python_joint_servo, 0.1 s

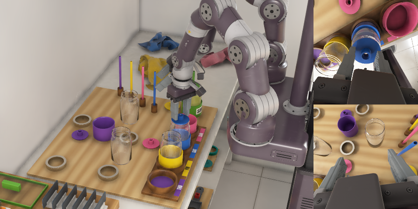R joints 0 5 42 121 -18 -31 7, 450 -151 223, 66 17 -73, 23 -97 -1, 88. L joints -38 20 29 105 0 25 0, 335 -25 177, 0 0 -100, -62 -79 0, 42. Torso joints 741. Base. Camera -24 1515 1211, 24 -81 -53, -96 -29 2
right.servo_j([-0.006, 0.079, 0.742, 2.115, -0.317, -0.550, 0.114])
right.gripper.move(0.088)
left.servo_j([-0.660, 0.351, 0.514, 1.831, 0.002, 0.438, -0.007])
left.gripper.move(0.042)
torso.move(0.741)
base.move(0.000, 0.000, 0.000)

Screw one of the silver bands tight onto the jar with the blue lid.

right.servo_j([0.145, 0.179, 0.770, 2.075, -0.688, -0.740, 0.142])
left.servo_j([-0.624, 0.342, 0.455, 1.785, 0.001, 0.553, 0.107])
